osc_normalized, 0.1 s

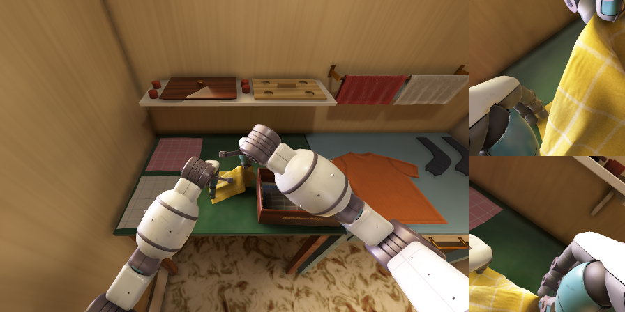R 659 -48 149, 4 0 -100, 100 0 4, 0, tips 22 54 150, 30 70 153, 6 67 152. L 662 90 20, 1 1 -100, -100 1 -1, 102, tips 22 3 153, 29 -119 154, 6 -119 154. Base. Head 0 46. Camera 187 0 683, 70 0 -72, 0 -100 0

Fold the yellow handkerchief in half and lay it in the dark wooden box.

[-0.001, -0.001, -0.024, 0.000, 0.000, 0.000, 1.00, 0.000, 0.000, 0.000, 0.000, 0.000, 0.000, 0.000, 0.000, 0.000, 0.001, 0.026, 0.000, 0.000, 0.000, 0.000, -0.71, 0.000, 0.000, 0.000, 0.000, 0.000, 0.000, 0.000, 0.000, 0.000, 0.000, 0.000, 0.000, 0.000, 0.000]
